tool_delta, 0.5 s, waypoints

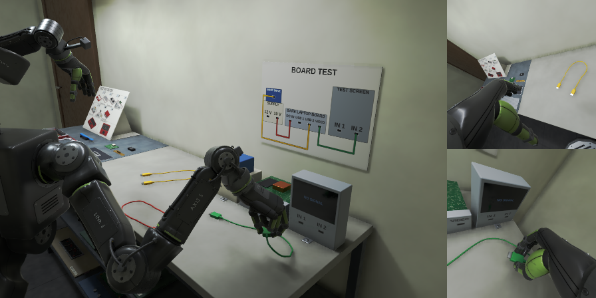R 108 436 688, 4 99 12, 98 -1 -21, 15, tips 14 31 124, 25 59 125, 6 62 125, -10 40 61, -20 38 55. L -481 162 1087, 0 100 0, -14 0 -99, 96, tips 15 12 123, 21 -106 124, 4 -106 125, -13 -107 122, -28 -104 102. Base. Camera 521, 0 31 95, 100 0 0

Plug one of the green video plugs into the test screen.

R466556534492498562486t505535484i495482492m499485493r500500500l501500500 L500500500500500500500 B500500500
